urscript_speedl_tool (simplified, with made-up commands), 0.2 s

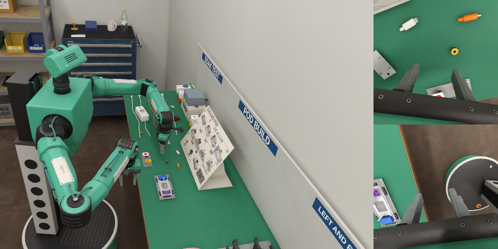R -177 1055 1101, 0 100 0, -97 0 -23, 50. L -25 1102 1446, 0 100 0, -24 0 -97, 61. Base. Camera 1167, 5 54 84, 100 -10 0

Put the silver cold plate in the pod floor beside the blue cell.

right: speedl(in_tool([-0.002, 0.000, -0.001, 0.00, 0.00, 0.00]), a=5)
right: rq_move(140)
left: speedl(in_tool([-0.062, -0.273, 0.003, 0.02, -0.02, -1.54]), a=5)
left: rq_move(110)
set_base([0.000, 0.000, 0.00])
